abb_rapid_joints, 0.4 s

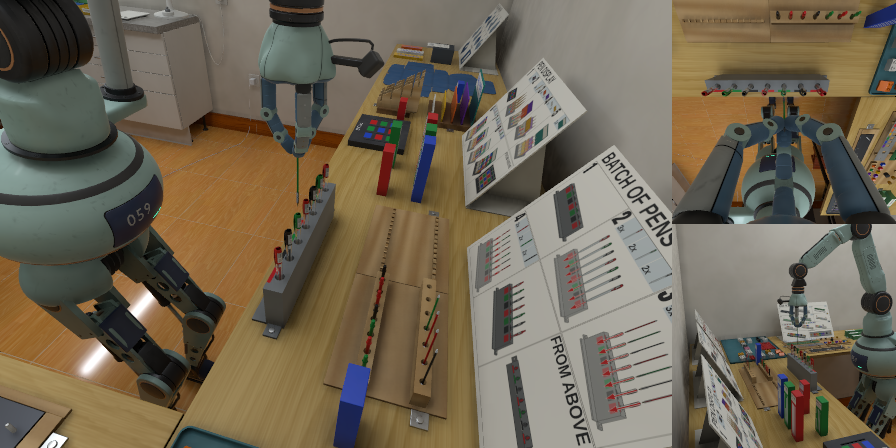R joints 4 8 115 0 51 116, 400 -29 1045, 0 0 -100, -51 -86 0, 0, tips 0 -8 146, 8 4 146, -6 4 147. Torso joints 287. Base. Camera 548 -459 1270, -15 77 -62, 97 24 6
MoveAbsJ [4.1,7.6,114.7,0.5,50.6,116.1], vmax, fine, tool0;
g_MoveTo 0.0;
Set_thumb [0.0,-7.8,146.4];
Set_index [7.6,4.4,146.5];
Set_middle [-6.4,3.7,146.7];
Set_torso [286.9];
Set_base [0.0,0.0,0.0];

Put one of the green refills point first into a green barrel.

MoveAbsJ [4.1,8.5,115.0,0.5,49.3,116.2], vmax, fine, tool0;
g_MoveTo 0.2;
Set_thumb [0.0,-5.7,145.4];
Set_index [5.5,3.3,145.0];
Set_middle [-4.0,2.2,145.3];
